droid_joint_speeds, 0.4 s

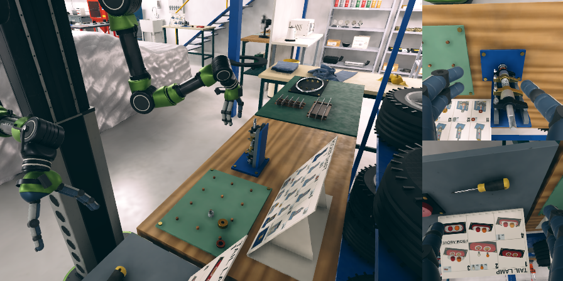R joints 0 -41 137 -44 -68 -70, 335 -290 1079, 57 0 -82, 0 100 0, 126, tips 0 -75 146, 12 74 147, -12 74 147. L joints 22 1 119 -32 -94 -125, 447 423 1114, 11 -1 -99, 9 100 0, 75, tips 0 47 145, 12 -46 147, -12 -46 146. Torso joints 829. Base. Camera 875 -511 1581, -44 75 -49, 86 51 1

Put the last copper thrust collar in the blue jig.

[0.00, 0.00, 0.00, 0.00, 0.00, 0.00, 0.00, 0.000, 0.000, 0.000, 0.000, 0.000, 0.000, 0.000, 0.000, 0.000, 0.00, 0.00, 0.00, 0.00, 0.00, 0.00, 0.06, 0.000, 0.062, 0.003, 0.000, -0.056, 0.003, 0.000, -0.055, 0.003, 0.000, 0.000, 0.000, 0.000]
